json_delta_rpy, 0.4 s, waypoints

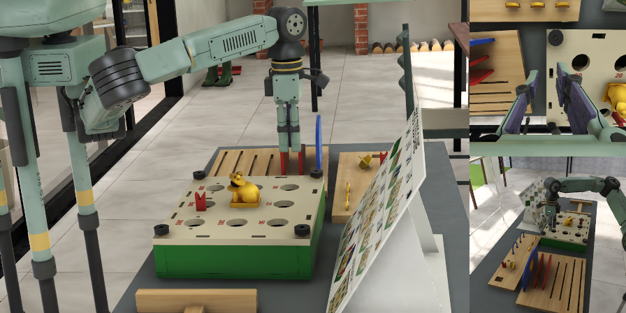R 671 -71 158, 0 0 -100, 1 -100 0, 27. Base. Camera 876 -1640 611, -20 94 -29, 98 18 -7

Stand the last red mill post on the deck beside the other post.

{"arm": {"position": {"x": 89.0, "y": 118.0, "z": -21.2}, "rotation": {"roll": 0.1, "pitch": -0.5, "yaw": 0.0}}}
